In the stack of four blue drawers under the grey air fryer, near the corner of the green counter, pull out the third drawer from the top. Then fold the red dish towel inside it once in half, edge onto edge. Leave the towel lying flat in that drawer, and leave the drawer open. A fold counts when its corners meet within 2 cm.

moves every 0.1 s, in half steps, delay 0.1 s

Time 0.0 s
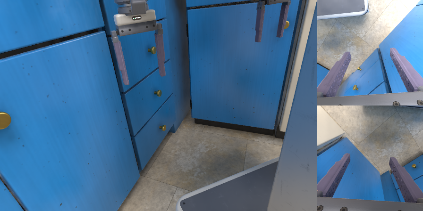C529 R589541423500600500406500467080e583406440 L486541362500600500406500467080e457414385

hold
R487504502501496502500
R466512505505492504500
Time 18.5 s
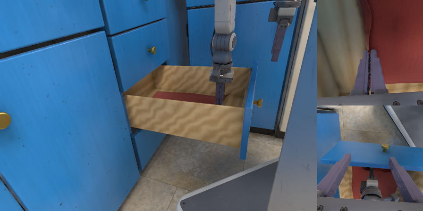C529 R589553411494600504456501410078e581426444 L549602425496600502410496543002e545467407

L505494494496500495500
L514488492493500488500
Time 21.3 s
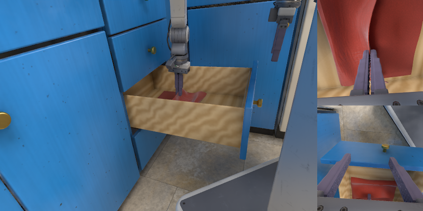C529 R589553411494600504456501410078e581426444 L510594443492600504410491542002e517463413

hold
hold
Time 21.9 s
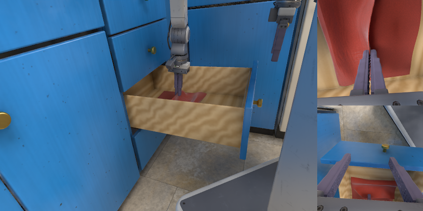C529 R589553411494600504456501410078e581426444 L509594444491599504410490542002e517463413

hold
hold
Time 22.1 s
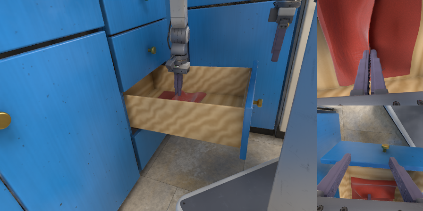C529 R589553411494600504456501410078e581426444 L509594444491599504410490542002e517463413

hold
hold
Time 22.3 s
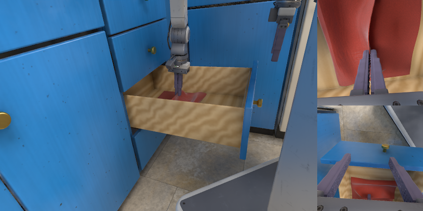C529 R589553411494600504456501410078e581426444 L509594444491599504410490542002e517463413

hold
hold
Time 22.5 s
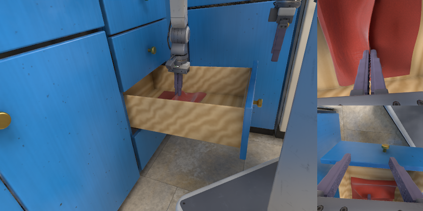C529 R589553411494600504456501410078e581426444 L509594444491599504410490542002e517463413

hold
hold
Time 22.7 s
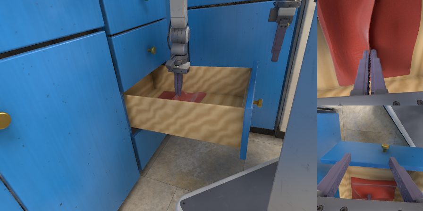C529 R589553411494600504456501410078e581426444 L509594444491599504410490542002e517463413

hold
hold
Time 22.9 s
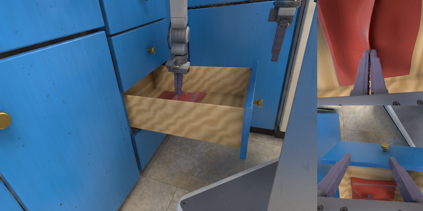C529 R589553411494600504456501410078e581426444 L509594444491599504410490542002e517463413

hold
hold
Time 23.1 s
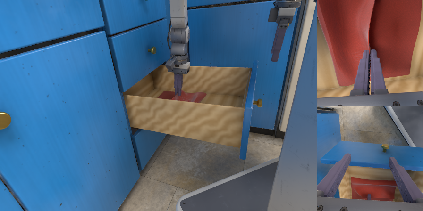C529 R589553411494600504456501410078e581426444 L509594444491599504410490542002e517463413

hold
hold
L482506509503500508500
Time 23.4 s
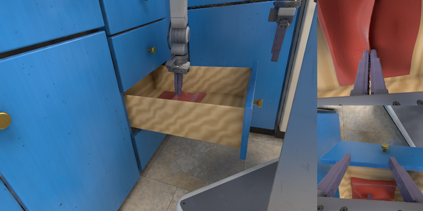C529 R589553411494600504456501410078e581426444 L509594444491599504410490542002e517463413

L462514519506502515500
L445522526511502522500
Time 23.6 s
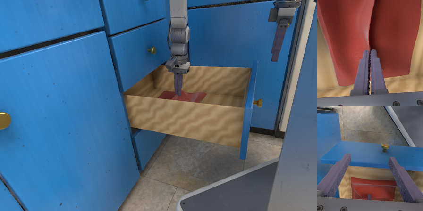C529 R589553411494600504456501410078e581426444 L509594444490599505410489542002e517463412

L440524530512500523500
L443520530511500522500
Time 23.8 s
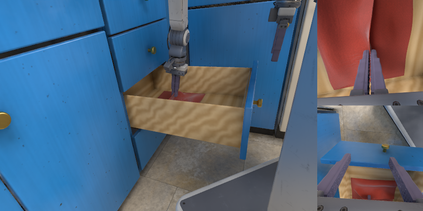C529 R589553411494600504456501410078e581426444 L503597447482598508412480542002e516468410

L450516527510500520500
L457512522508500517500
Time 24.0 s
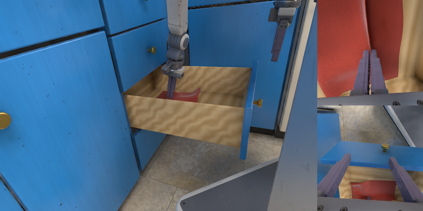C529 R589553411494600504456501410078e581426444 L498598449476596511413474541002e515472408

L462510519506500515500
L463508518505500514500
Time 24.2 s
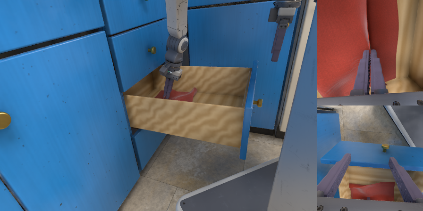C529 R589553411494600504456501410078e581426444 L495599451472595513414469541002e515474407

L469506516507500512500
L478504511
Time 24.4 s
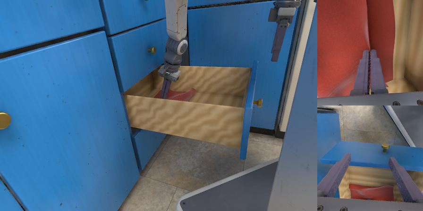C529 R589553411494600504456501410078e581426444 L492600452468594514415465540002e515477405

hold
hold
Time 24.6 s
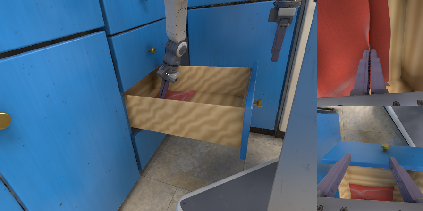C529 R589553411494600504456501410078e581426444 L489600454466592516417462540002e515480404

hold
hold
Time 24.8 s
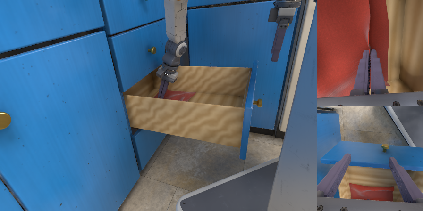C529 R589553411494600504456501410078e581426444 L489600453465592517417462540002e515480404

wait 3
R500502500
R500508500e497510500 L500498500e500494510
R500518500e497520500 Le498486521
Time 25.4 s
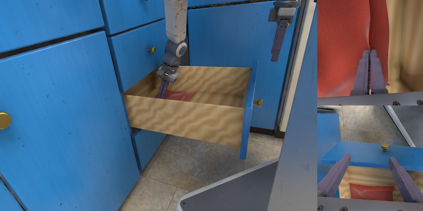C529 R589553411494600504456501410078e581427444 L489600453465592517417462539002e515480404

R500528500e497528500 Le497482530
R502534499e499534498 Le497484530
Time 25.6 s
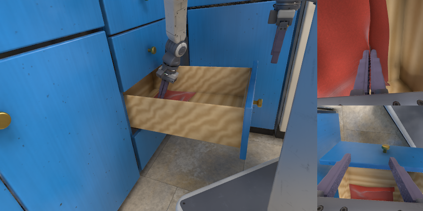C529 R589556411494600504456501410078e580429444 L489600453465592517417462540002e514478406

R502532499e499532498 L501500502e499488526
R500524500 Le499492518
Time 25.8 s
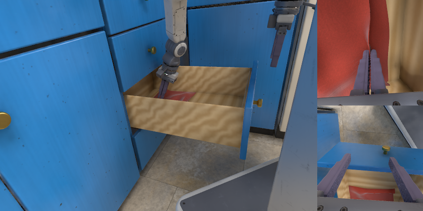C529 R589558411494600504456501410078e580431444 L489600454465592517417462540002e514477407

L500500500
R500504500
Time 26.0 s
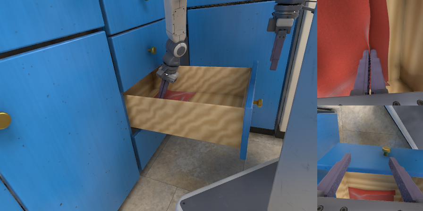C529 R589560411494600504456501410078e580434444 L489601454465592516417462540002e514476410

hold
hold
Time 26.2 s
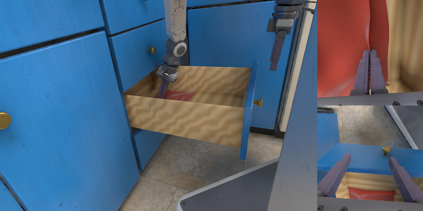C529 R589560411494600504456501410078e581434444 L489600454465592517417462540002e514476410

hold
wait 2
L497494502502500506500
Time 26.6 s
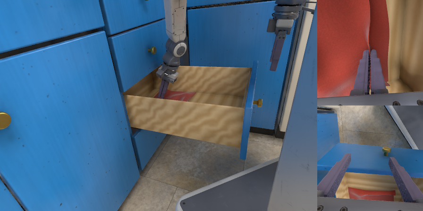C529 R589560411494600504456501410078e581434444 L489600454465592516417462540002e514476410

L495490504504500512500
L493486508506500515500
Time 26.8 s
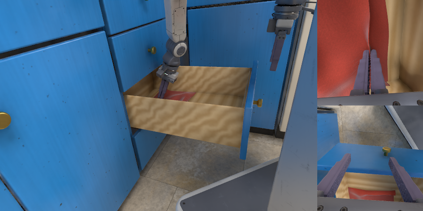C529 R589560411494600504456501410078e581434444 L489600454463591517418459539002e515476410

L492488509508500517500
L488496514508500514500
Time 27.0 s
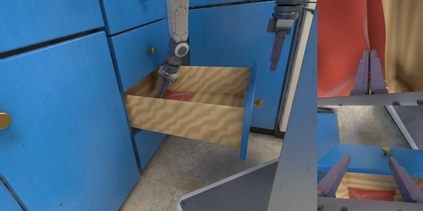C529 R589560411494600504456501410078e581434444 L488599454460590519419456539002e516476410

L485506514506500511500
L484512515504500509500
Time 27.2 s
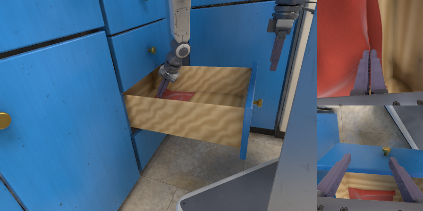C529 R589560411494600504456501410078e581434444 L487599456455587521421451537002e517478409

L485514514503500508500
L490510510
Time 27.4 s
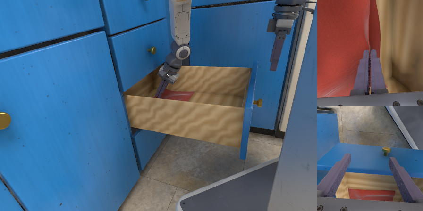C529 R589560411494600504456501410078e581434444 L486600457453586522423448537002e517481407

hold
hold
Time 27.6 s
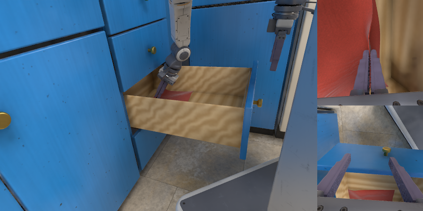C529 R589560411494600504456501410078e581434444 L485601458453585522423448537002e517483406

hold
hold
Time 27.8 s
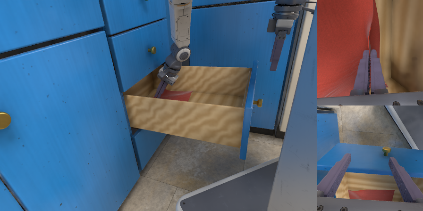C529 R589560411494600504456501410078e581434444 L485601458453585522423448537002e517483406

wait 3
L500498500500500500520
hold
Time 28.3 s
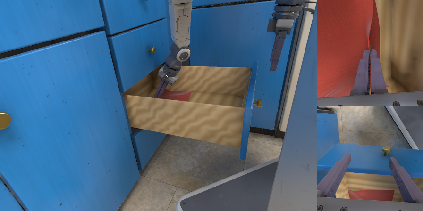C529 R589560411494600504456501410078e581434444 L485601458453585522423448537019e517483406

L500500500
hold
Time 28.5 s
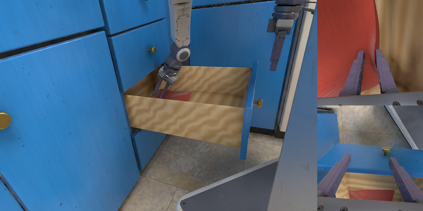C529 R589560411494600504456501410078e581434444 L485600458453585522423448537022e517483406

L500498500500500500517
L502492499
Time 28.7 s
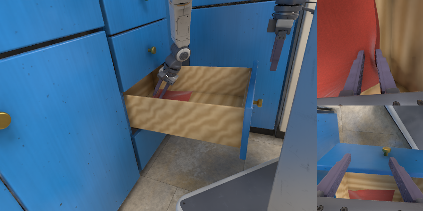C529 R589560411494600504456501410078e581434444 L485600458452585522423447536039e517483406

L505488494500500500504
L506482495
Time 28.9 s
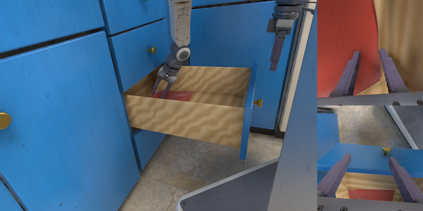C529 R589560411494600504456501410078e581434444 L485600458453585522423448537042e517482407

L509478496502500499503
L516478491499500496500
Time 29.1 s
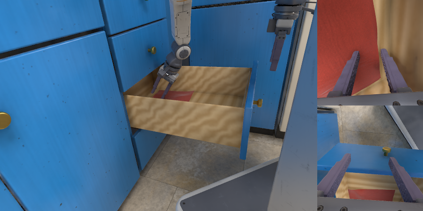C529 R589560411494600504456501410078e581434444 L486598457453585522423448536046e517478409

L528472481498500494508
L551464464494500489500
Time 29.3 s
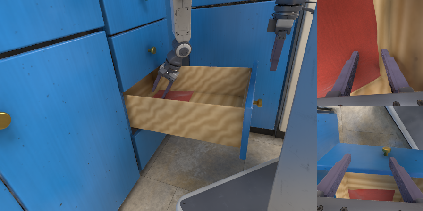C529 R589560411494600504456501410078e581434444 L487596456454586522422449536054e518476410

L565450446492500486507
L563438428492500486500
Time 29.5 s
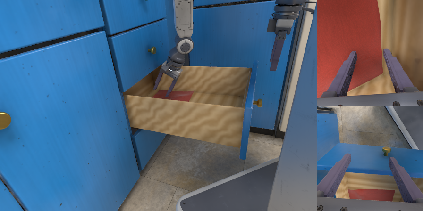C529 R589560411494600504456501410078e581434444 L492593453456587521421452537061e519471412

L548428414493500488506
L527424405496500491500
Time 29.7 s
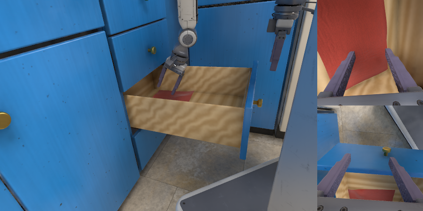C529 R589560411494600504456501410078e581434444 L497587447460590519419456539067e522462415

L511420402497500492507
L503420400496500495500
